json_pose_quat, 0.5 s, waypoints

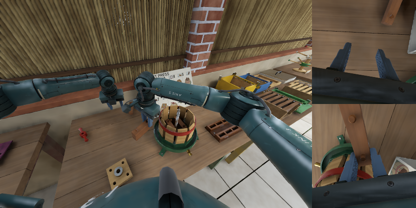R 429 78 187, -1 1 -100, 57 82 0, 25. L 551 282 162, 23 9 -97, 34 -94 0, 50. Base. Camera 114 8 569, 76 7 -64, 9 -100 0
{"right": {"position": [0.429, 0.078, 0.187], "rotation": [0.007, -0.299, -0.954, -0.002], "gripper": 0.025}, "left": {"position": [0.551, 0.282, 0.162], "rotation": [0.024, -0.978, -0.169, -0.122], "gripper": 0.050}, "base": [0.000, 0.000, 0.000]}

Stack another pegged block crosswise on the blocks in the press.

{"right": {"position": [0.523, 0.009, 0.233], "rotation": [0.001, -0.439, -0.898, 0.000], "gripper": 0.000}, "left": {"position": [0.667, 0.253, 0.097], "rotation": [0.025, -0.971, -0.116, -0.209]}}
